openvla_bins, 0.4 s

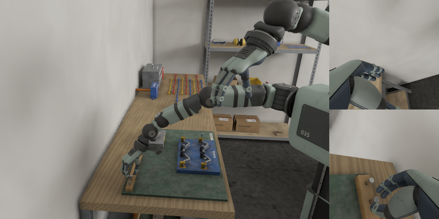R -144 279 1148, -2 93 37, -86 17 -48, 18, tips 12 24 104, 20 55 105, 5 55 106, -8 34 55. L 153 -29 604, -1 93 37, 90 -15 40, 81, tips 13 10 103, 18 -89 104, 3 -89 105, -11 -90 102. Base. Camera 1613, 2 -93 -38

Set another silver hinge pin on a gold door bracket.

128 134 130 128 128 128 12 128 131 128 128 124 128 128 125 128 128 128 128 128 128 128 128 128 128 255 128 128 128 128 128 128 128 128 128 128 128 128 128 128 128
